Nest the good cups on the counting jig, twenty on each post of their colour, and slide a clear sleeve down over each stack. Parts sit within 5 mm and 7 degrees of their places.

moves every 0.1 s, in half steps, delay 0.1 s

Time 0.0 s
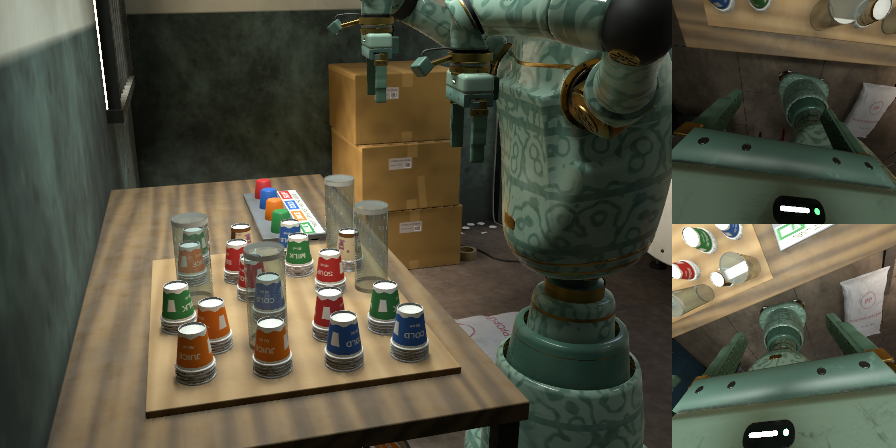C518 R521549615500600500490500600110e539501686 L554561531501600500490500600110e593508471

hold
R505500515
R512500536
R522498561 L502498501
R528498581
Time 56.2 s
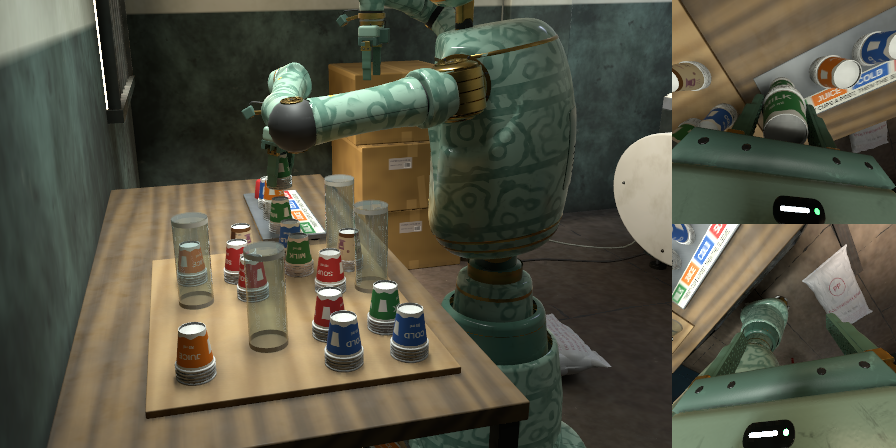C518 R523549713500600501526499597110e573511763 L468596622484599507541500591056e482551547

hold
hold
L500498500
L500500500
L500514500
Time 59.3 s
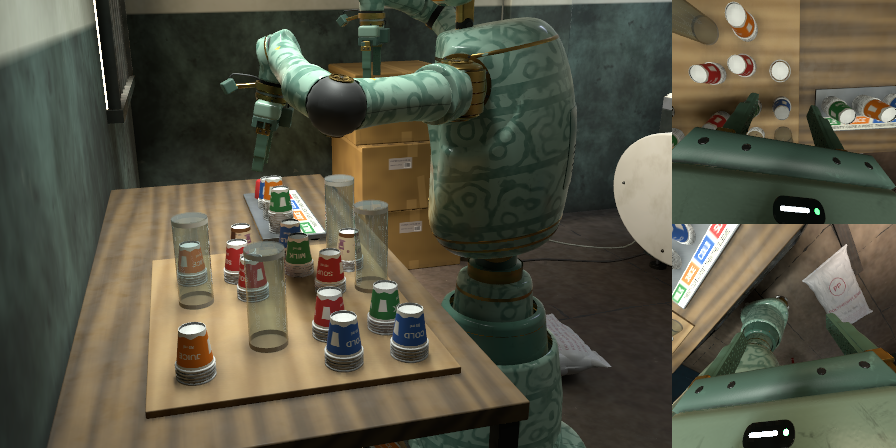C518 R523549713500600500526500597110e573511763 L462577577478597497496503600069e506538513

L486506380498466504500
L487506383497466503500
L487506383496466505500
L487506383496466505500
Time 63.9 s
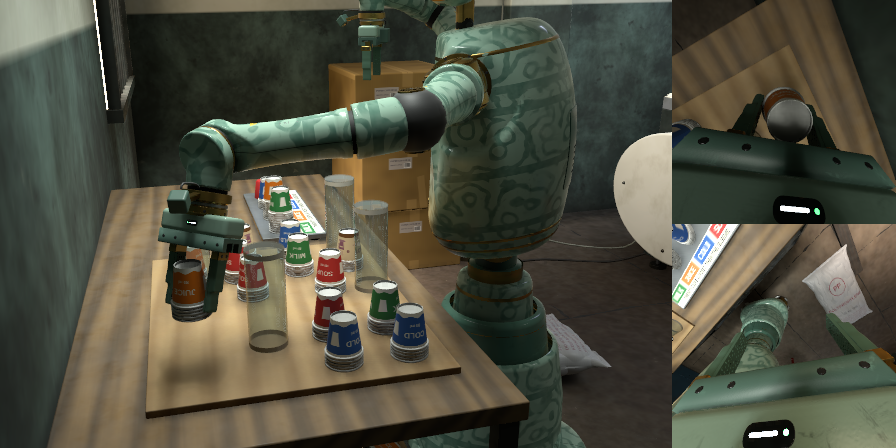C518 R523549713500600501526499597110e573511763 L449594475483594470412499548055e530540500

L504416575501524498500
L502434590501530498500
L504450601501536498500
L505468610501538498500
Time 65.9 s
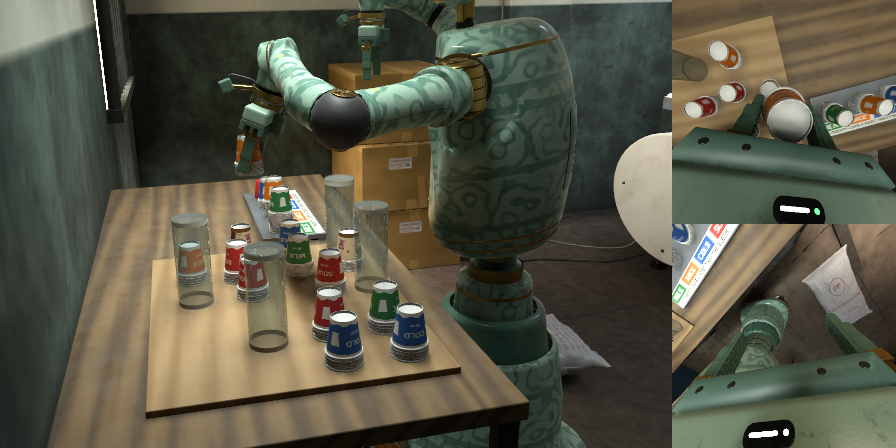C518 R523549713500600501526499597110e573511763 L457578592468594510531501595055e498544521

L512500615502538501500
L512502615502538501500
L512504613502538501500
L512506613502538501500
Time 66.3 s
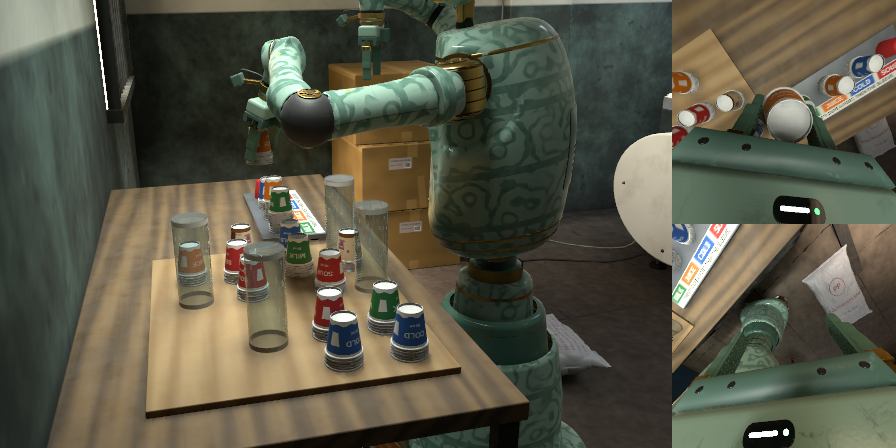C518 R523549713500600501526499597110e573511763 L459579617472594519556501583055e486546538

L511510612500538500500
L510518608500538500500
L511526600502534501500
L509534575502526501500
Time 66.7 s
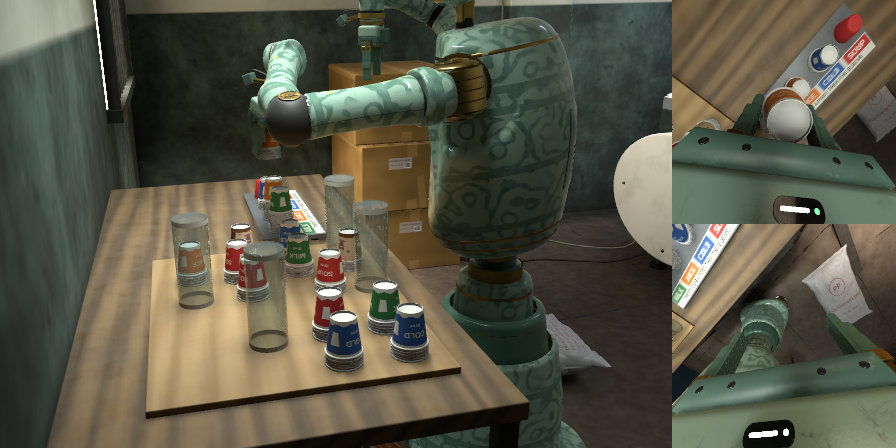C518 R523549713500600501526499597110e573511763 L461582640478594526577501564055e479550557

L505538545502516501500
L502530520
L500518504502502501500
hold
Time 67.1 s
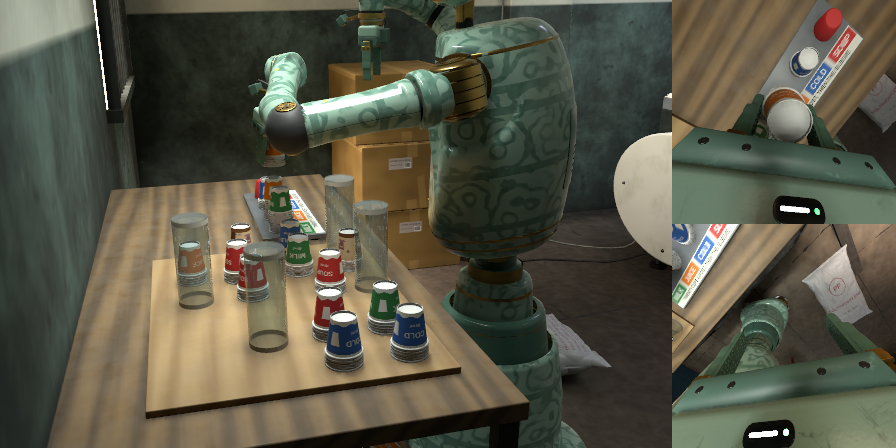C518 R523549713500600501526499597110e573511763 L462589646480594528581500558055e479555562

hold
hold
hold
L499514497
L500532496
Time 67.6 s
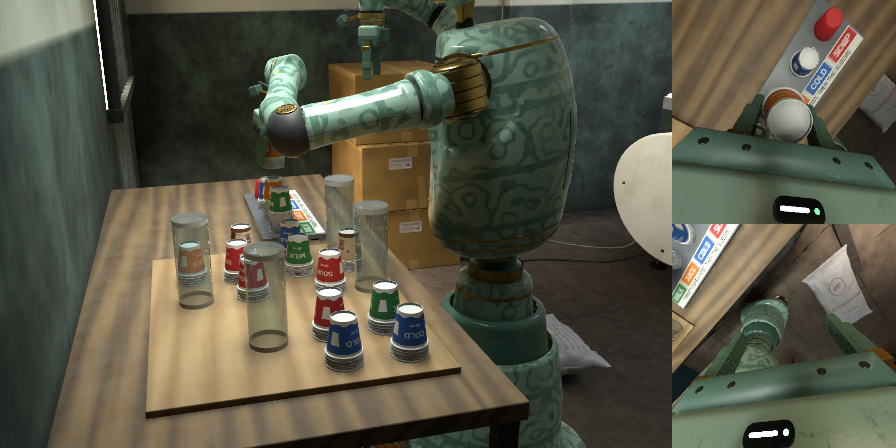C518 R523549713500600500526500597110e573511763 L462590646480594528582500558055e479556561

L500554496
L501570498
L501566498
L501548498
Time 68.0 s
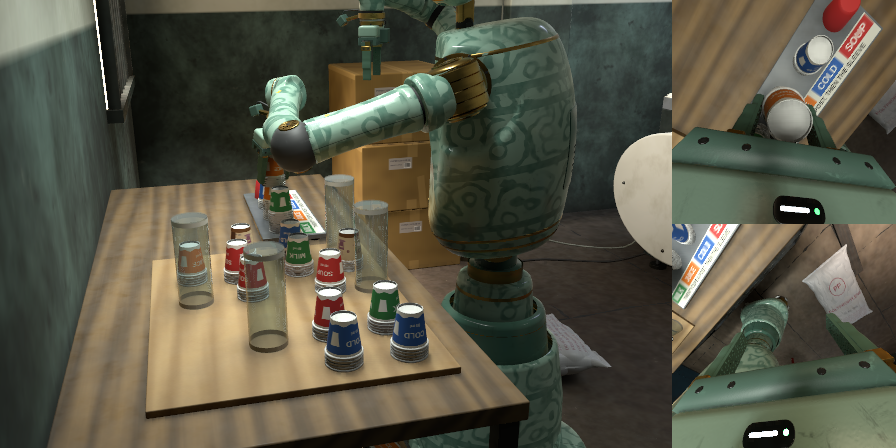C518 R523549713500600500526500597110e573511763 L462603646480594528582500558055e482565560

L501528498
L503514499500500500514
L502504501
hold
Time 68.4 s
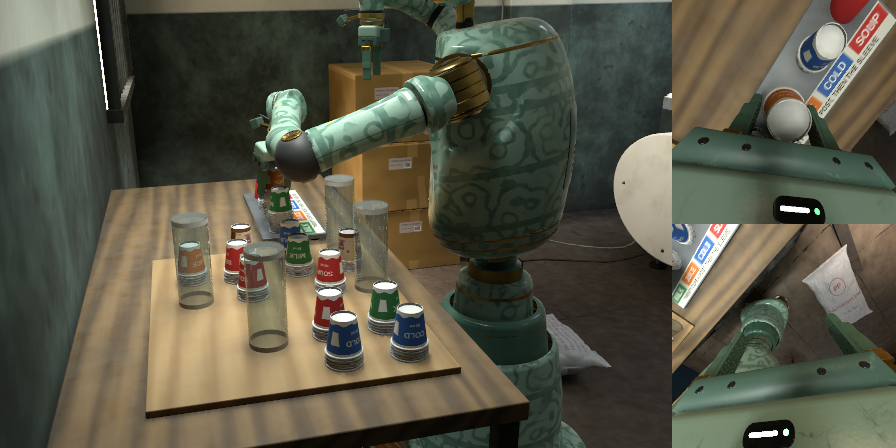C518 R523549713500600500526500597110e573511763 L462607646480594528581500558069e483567560

hold
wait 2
L501472498
L500442496500498500500e489472500
L497416486500496500500
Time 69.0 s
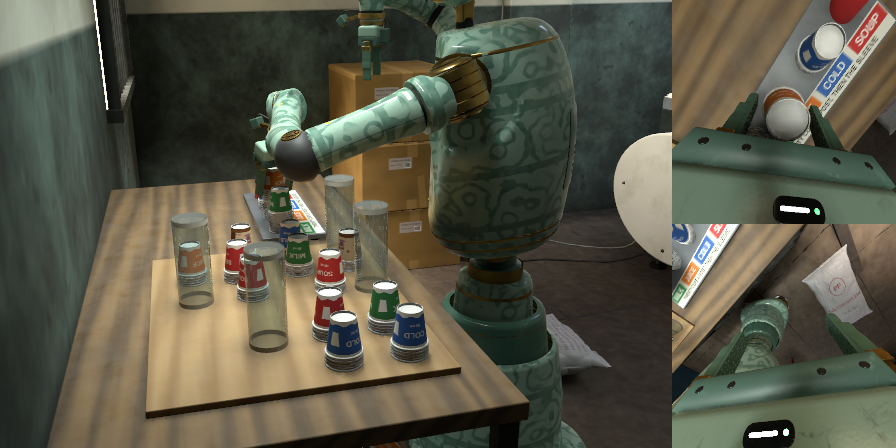C518 R523549713500600500526499597110e573511763 L462603646480594528581500558069e482564560

L493406474500492500500
L488410454500488500500
L485426436500482500500
L481450414498476499500
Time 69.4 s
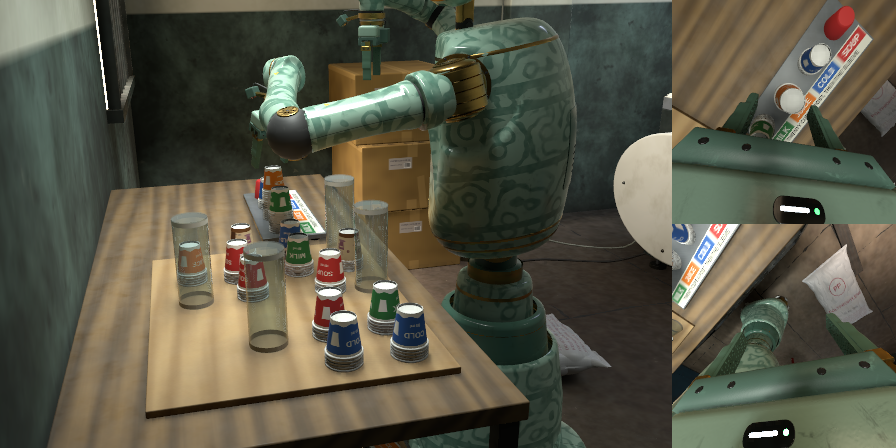C518 R523549713500600500526500597110e573511763 L460585638478594527577500564069e481552553

L479472398498472499500
L481488388500468500500
L483496383500466500500
L485500382499466497500
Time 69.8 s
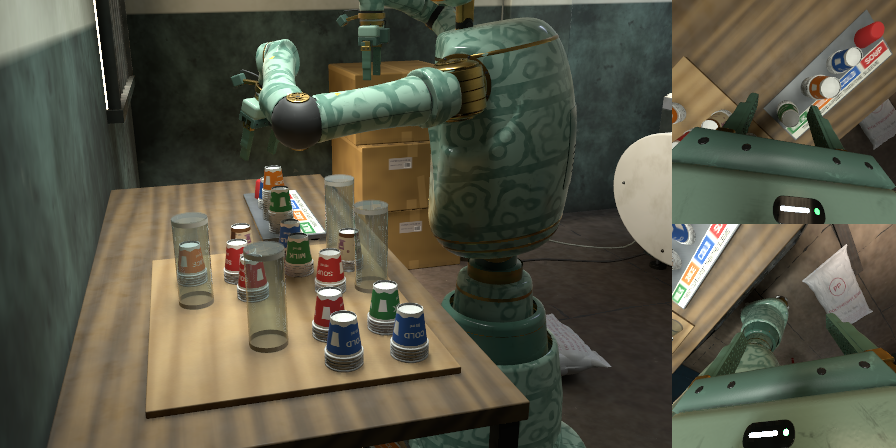C518 R523549713500600500526500597110e573511763 L456580617472594521562500579069e488547535

L489500383499466497500
L492500382498466499500
L495500379500466500500
L499500381500466500500
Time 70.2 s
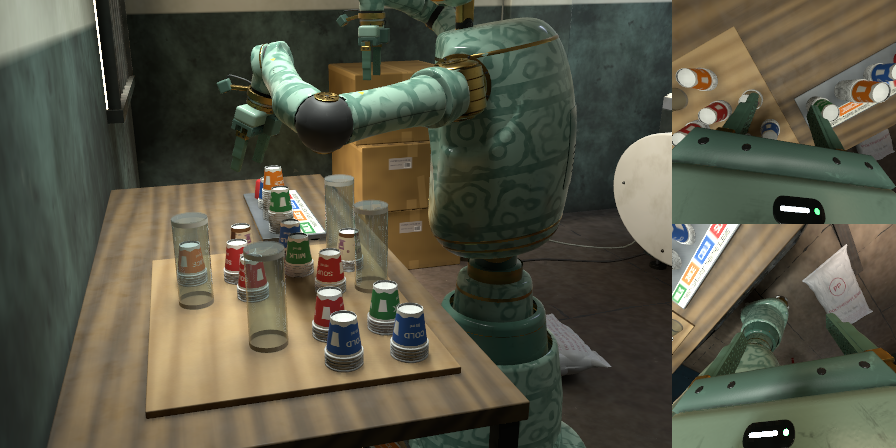C518 R523549713500600500526500597110e573511763 L454580592469594514540500592069e501545518

L502498382498466499500
L507498382498466499500
L509500383498466499500
L513500382497466501500
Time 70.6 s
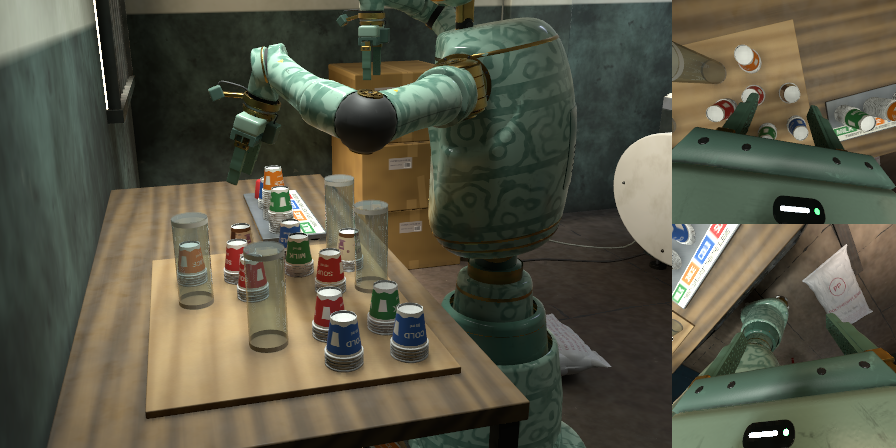C518 R523549713500600500526500597110e573511763 L454580566466594506516499599069e517542506

L515498383497466501500
L521498385500466500500
L525498385500464500500
L528498384498464499500
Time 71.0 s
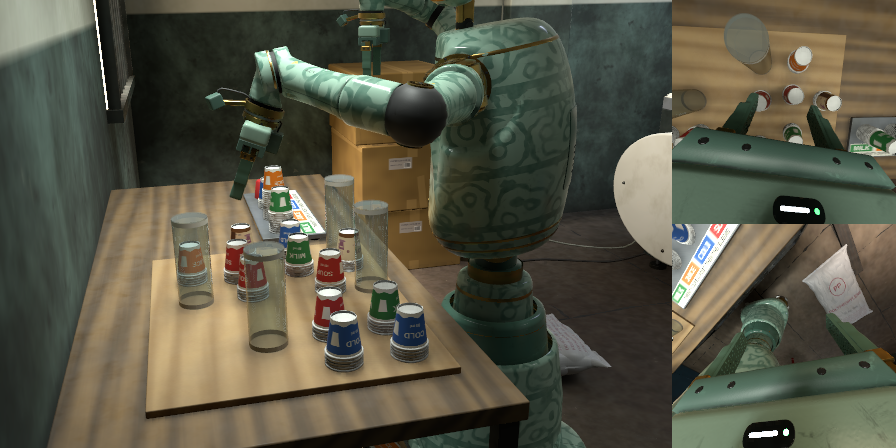C518 R523549713500600500526500597110e573511763 L458580542466594497490499600069e535537499

L529498387498466499500
L534498389500466500500
L539498388500466500500
L541498389498466499500e562490497
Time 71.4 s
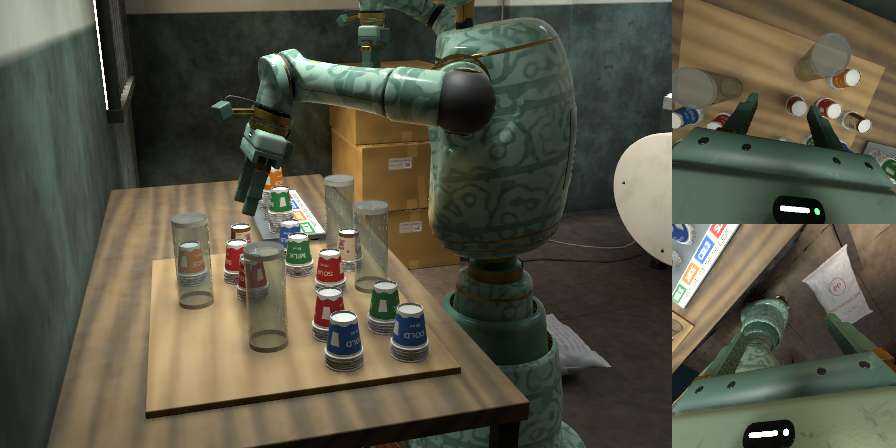C518 R523549713500600500526500597110e573511763 L464580517468594488465499594069e550532497

L544498393498466499500e554494500
L547498394498468499500e553492502
L549498395498468499500e546490504
L553498396500466500500e543492505
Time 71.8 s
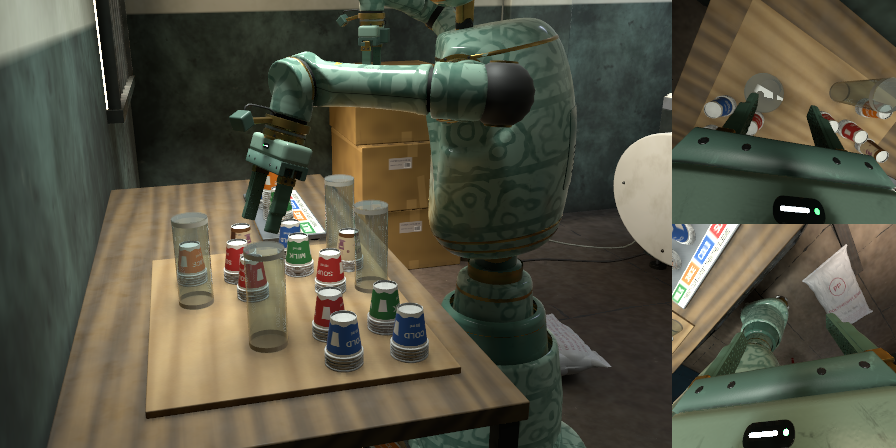C518 R523549713500600500526500597110e573511763 L474579494472594481443500582069e562531497

L557500398500466500500e539494505
L558498400498468499500e535496505
L555498406498470499500
L549498423500476500500
